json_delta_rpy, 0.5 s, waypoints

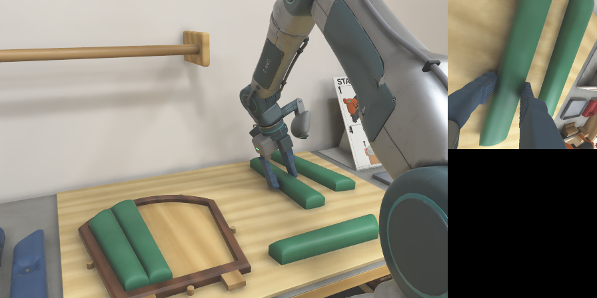R 705 -44 43, 14 -40 -90, 30 -85 43, 48. Base. Camera -205 245 446, 94 -11 -34, -11 -99 0

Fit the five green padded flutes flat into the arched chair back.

{"arm": {"position": {"x": -8.9, "y": 15.5, "z": 55.1}, "rotation": {"roll": -1.2, "pitch": -3.9, "yaw": 15.7}, "grip": 0.44}, "base": {"forward": 0.0, "left": 0.1, "turn_left": 0.0}}
